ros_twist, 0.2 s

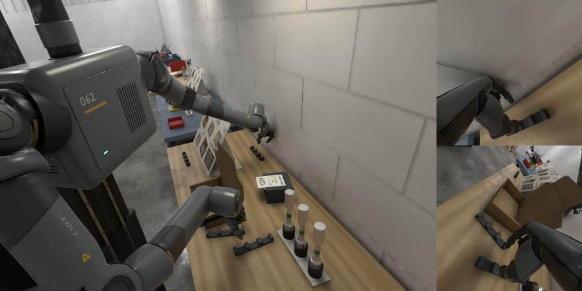R 324 125 907, 26 -2 -96, -38 92 -12, 23, tips 17 20 124, 26 73 125, 6 44 75, -13 40 67. L 331 721 925, -36 14 -92, -68 -72 15, 22, tips 17 -19 123, 26 -73 125, 6 -44 75, -13 -40 67. Base. Camera 500 -415 1548, -31 82 -48, 95 29 -13

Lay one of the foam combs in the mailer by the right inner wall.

right_twist: {linear: {x: 0.003, y: -0.001, z: 0.002}, angular: {x: 0.00, y: 0.00, z: 0.00}}
right_gripper: {position: 0.023}
right_thumb: {thumb_x: 0.000, thumb_y: 0.000, thumb_z: 0.000}
right_index: {index_x: 0.000, index_y: 0.000, index_z: 0.000}
right_middle: {middle_x: 0.000, middle_y: 0.000, middle_z: 0.000}
right_ring: {ring_x: 0.000, ring_y: 0.000, ring_z: 0.000}
left_twist: {linear: {x: -0.028, y: 0.010, z: -0.069}, angular: {x: 0.00, y: 0.01, z: -0.02}}
left_gripper: {position: 0.023}
left_thumb: {thumb_x: 0.000, thumb_y: 0.000, thumb_z: 0.000}
left_index: {index_x: 0.000, index_y: 0.000, index_z: 0.000}
left_middle: {middle_x: 0.000, middle_y: 0.000, middle_z: 0.000}
left_ring: {ring_x: 0.000, ring_y: 0.000, ring_z: 0.000}
cmd_vel: {linear: {x: 0.000, y: 0.000}, angular: {z: 0.00}}
